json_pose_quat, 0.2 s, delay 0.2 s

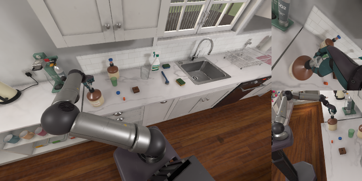R 682 163 240, 0 -1 -100, 91 -41 0, 27, tips 14 24 124, 25 66 125, 7 67 125, -10 43 56, -22 42 51. Base. Camera 10 116 833, 56 -33 -76, -51 -86 0
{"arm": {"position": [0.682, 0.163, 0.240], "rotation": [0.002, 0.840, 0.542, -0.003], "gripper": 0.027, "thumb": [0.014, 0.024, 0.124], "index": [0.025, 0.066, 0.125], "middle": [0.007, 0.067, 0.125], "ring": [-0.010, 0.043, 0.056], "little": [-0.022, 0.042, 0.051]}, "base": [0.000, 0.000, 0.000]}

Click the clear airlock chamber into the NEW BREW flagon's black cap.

{"arm": {"position": [0.682, 0.164, 0.233], "rotation": [0.001, 0.840, 0.542, -0.002], "gripper": 0.012, "thumb": [0.021, 0.066, 0.105], "index": [0.020, 0.044, 0.116], "middle": [0.005, 0.049, 0.117]}}
